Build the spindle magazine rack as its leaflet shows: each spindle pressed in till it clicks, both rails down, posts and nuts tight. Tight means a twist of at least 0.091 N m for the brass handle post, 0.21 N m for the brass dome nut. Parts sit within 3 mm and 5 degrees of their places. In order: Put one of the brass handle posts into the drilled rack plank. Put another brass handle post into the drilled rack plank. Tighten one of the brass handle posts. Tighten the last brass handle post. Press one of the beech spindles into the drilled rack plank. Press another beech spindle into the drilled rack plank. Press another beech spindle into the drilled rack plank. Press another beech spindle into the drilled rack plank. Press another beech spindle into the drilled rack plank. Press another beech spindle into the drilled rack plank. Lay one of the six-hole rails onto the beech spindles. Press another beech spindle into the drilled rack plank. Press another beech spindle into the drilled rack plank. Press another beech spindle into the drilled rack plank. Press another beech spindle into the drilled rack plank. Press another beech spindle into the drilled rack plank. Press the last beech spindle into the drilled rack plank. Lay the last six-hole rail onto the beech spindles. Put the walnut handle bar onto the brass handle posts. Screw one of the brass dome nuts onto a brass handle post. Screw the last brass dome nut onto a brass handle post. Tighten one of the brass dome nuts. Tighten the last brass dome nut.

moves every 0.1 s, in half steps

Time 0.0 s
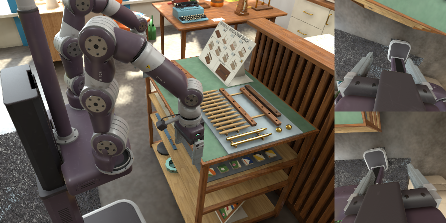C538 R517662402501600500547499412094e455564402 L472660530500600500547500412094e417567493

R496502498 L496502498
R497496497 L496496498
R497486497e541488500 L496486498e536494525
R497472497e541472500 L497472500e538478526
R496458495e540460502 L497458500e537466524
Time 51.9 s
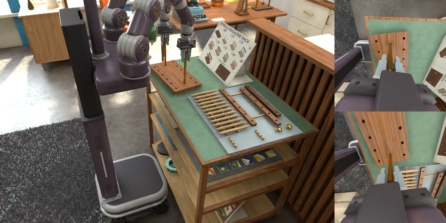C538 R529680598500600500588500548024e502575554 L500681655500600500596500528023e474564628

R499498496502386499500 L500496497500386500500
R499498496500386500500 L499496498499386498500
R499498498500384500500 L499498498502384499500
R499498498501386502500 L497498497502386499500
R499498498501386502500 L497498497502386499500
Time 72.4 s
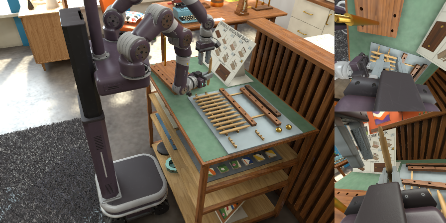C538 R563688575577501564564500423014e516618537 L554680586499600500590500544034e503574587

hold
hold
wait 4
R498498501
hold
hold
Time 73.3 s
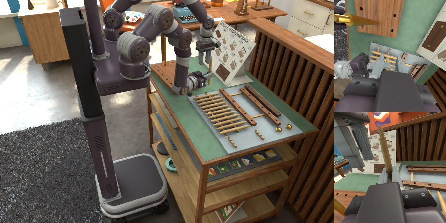C538 R563688575577500563563500423014e516619537 L554680586499600500590501544034e503574587

hold
L517500463
L533502430499498498500
L534504427
L525504444
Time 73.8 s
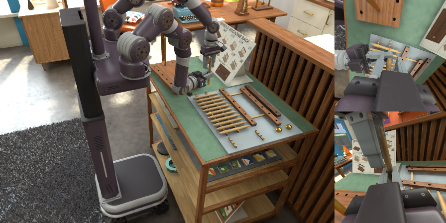C538 R563688575577500563563500423014e516619537 L560680574500600500590500544034e505578581

L512500470
hold
L497498500
L497498503502498499466
hold
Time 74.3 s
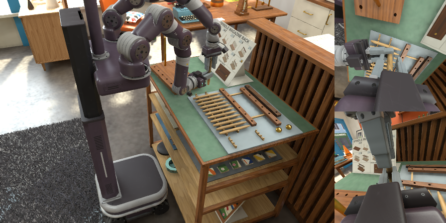C538 R563688576577500564564500423014e516619537 L561680572500600500589500545019e506579579

L499498498500500500500
L499500498
R497498500500500500520
hold
hold
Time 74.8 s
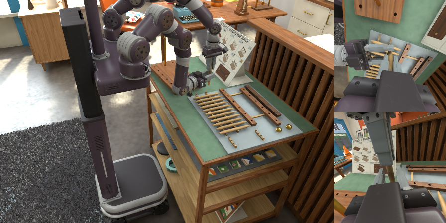C538 R563688575577500563563500423034e516619537 L561681572500600500589500545014e506580579

hold
R495500497
R475500482
R457500465500500503500 L495498504
R465502472496500508500 L484494525
R488508489491500518500 L473492550
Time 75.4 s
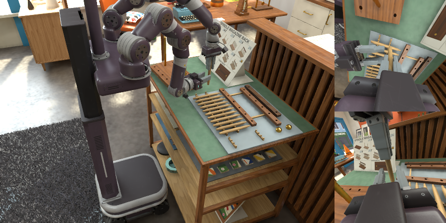C538 R557688570577503563564501423034e514618536 L560680574500600500589500545014e506579580

R502516499487502526500 L463490576
R506518501485502533500 L457490591
R504520499482502535500 L454492596
R503518497482502535500 L453494594
R500520497480504536500 L450496594
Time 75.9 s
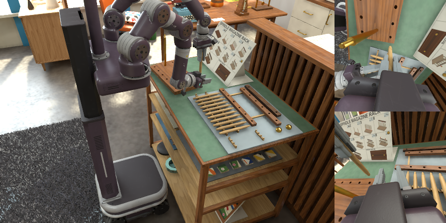C538 R558693570573532560561507421034e516606536 L550679596501600499589500545014e500571593

R500520497480504536500 L450496594
R500520497480506536500 L451498596
R499518496481506533488 L453498594
R497518497481506533500 L453498594
R496518495481506533500 L450500594
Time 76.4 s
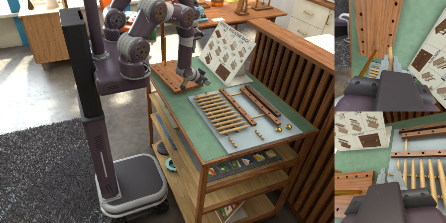C538 R559699570561563549555511417022e517594537 L538678621501600499589500545014e494568607

R495518494480506536500 L451498596
R495518494479506535500 L453498594
R495518494479506535500 L453498594
R494518492479508535500 L451498596
R494516492479508535500 L453498594
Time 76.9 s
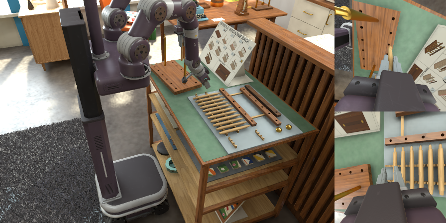C538 R558705569540586532546512412022e519588538 L526679646501600499589500545014e487568621

R494514492478508533500 L453498592
R492516491478508530500 L459498579
R491516492479508532500 L467496565
R491514492478508533500 L480498536
R491512492477508532500
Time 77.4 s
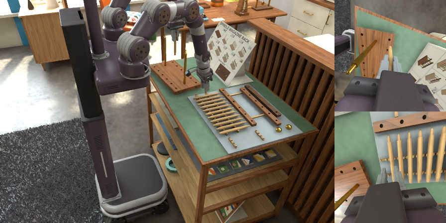C538 R556709567514598512536506407022e523591540 L517679665501600499589500545014e481571631

R492516491480506526500 L499498498
R494516492487504518500
R495510497493502511500
hold
R499498498
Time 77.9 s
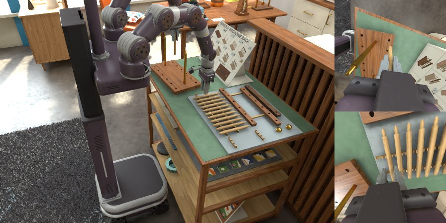C538 R555713566500600500533500406022e525596542 L517679665500600500589500545014e481571631

hold
hold
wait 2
R499498496 L499496496
hold
hold
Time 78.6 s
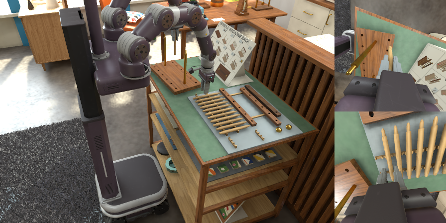C538 R555713566500600501533501406022e525596542 L517679665500600500589500545014e481570631

hold
R499522498 L488518504
R500544500499500498500 L479538509501500502500
R499546498 L482550509
R499534498 L489548506
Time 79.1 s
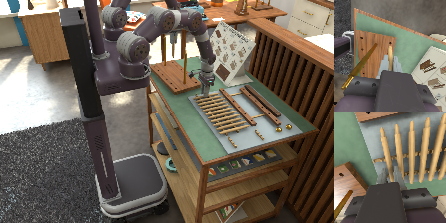C538 R555719566500600500533500406022e526602543 L514685667500600500589500545014e482575634

R499524498 L494544499
R497520497 L497536497
R500510497 L500530497
R500502497500500500478 L499528498
R499498498 L499524498
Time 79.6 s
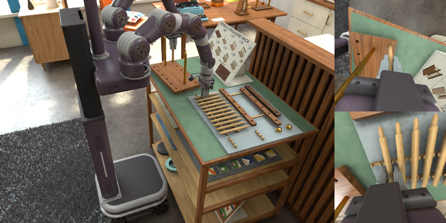C538 R556724566500600500533500406015e527607544 L514696667499600500589500545014e484582637

L497518497
L497514497
L497518497
hold
hold
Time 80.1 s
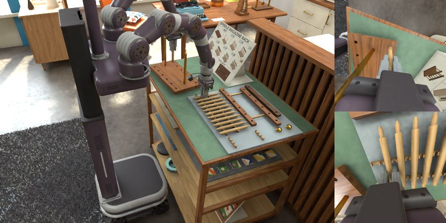C538 R555724566500600500533500406014e527607544 L514697667500600500589500545014e484584637

hold
hold
R501498502
hold
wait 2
R500474503502500499500 L499506498500500500520
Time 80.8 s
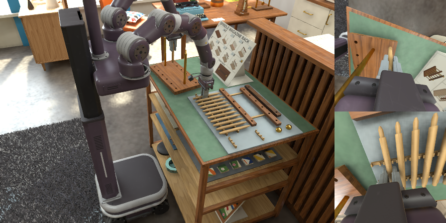C538 R555724566500600500533500406014e527607544 L514697667500600500589500545014e484584637

R501452502503500497500 L501498494
R503452503510496487500 L512490473
R504468502517494476500 L521478447
R506476501522492470500 L533474422
R507478499522492470500 L541474411
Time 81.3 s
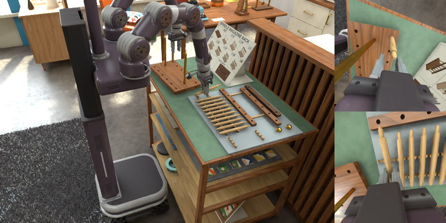C538 R557714567517598513538506408014e524595541 L519694656500600501589500545034e487580631

R508478504520494471500 L544474411
R507480505519494472500 L542476415
R504482505516494472500 L540476422
R501482507517494476500 L535478426
R501480507517494476500 L535476426
